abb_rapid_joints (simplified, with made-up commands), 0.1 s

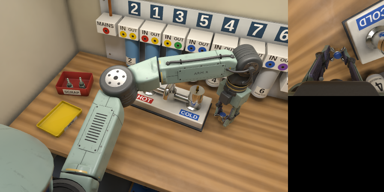R joints -10 105 85 76 -103 -98 146, 742 -289 48, 0 0 -100, 55 84 0, 37. Torso joints 584. Camera 154 -195 689, 65 23 -72, 34 -94 1
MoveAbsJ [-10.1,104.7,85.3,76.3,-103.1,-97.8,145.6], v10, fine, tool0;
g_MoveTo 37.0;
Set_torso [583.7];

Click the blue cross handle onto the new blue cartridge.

MoveAbsJ [-9.8,108.7,84.2,72.9,-106.3,-100.7,129.2], v300, fine, tool0;
g_MoveTo 0.0;
